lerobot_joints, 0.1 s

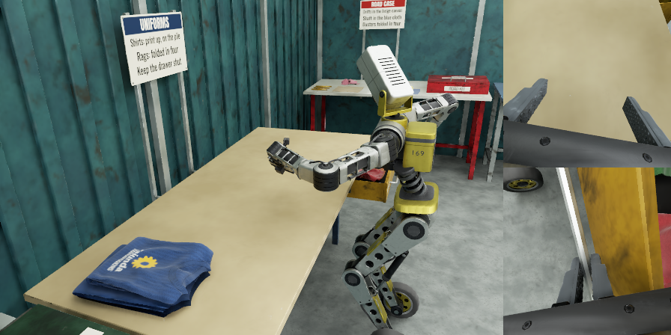R joints 78 137 -137 104 129 -30 -165, 36 -506 699, 36 17 -92, 93 1 36, 12. L joints 78 63 -77 101 122 -67 -74, 441 172 938, 0 -70 -71, -97 18 -18, 100. Torso joints 346. Base. Camera -108 1711 1620, 40 -84 -37, -91 -41 -5
{"right_j1.pos": 78.0, "right_j2.pos": 137.4, "right_j3.pos": -137.0, "right_j4.pos": 103.9, "right_j5.pos": 129.3, "right_j6.pos": -30.1, "right_j7.pos": -165.1, "right_grip.pos": 11, "left_j1.pos": 77.9, "left_j2.pos": 62.7, "left_j3.pos": -77.1, "left_j4.pos": 101.2, "left_j5.pos": 122.1, "left_j6.pos": -66.9, "left_j7.pos": -74.0, "left_grip.pos": 91, "t1.pos": 345.8, "forward.pos": 0.0, "left.pos": 0.0, "turn_left.pos": 0.0}

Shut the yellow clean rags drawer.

{"right_j1.pos": 80.0, "right_j2.pos": 136.4, "right_j3.pos": -137.0, "right_j4.pos": 103.8, "right_j5.pos": 129.7, "right_j6.pos": -29.8, "right_j7.pos": -164.5, "right_grip.pos": 8, "left_j1.pos": 77.9, "left_j2.pos": 62.6, "left_j3.pos": -77.1, "left_j4.pos": 101.1, "left_j5.pos": 122.1, "left_j6.pos": -67.0, "left_j7.pos": -73.9, "left_grip.pos": 91, "t1.pos": 345.7, "forward.pos": -0.1, "left.pos": 0.0, "turn_left.pos": 0.0}
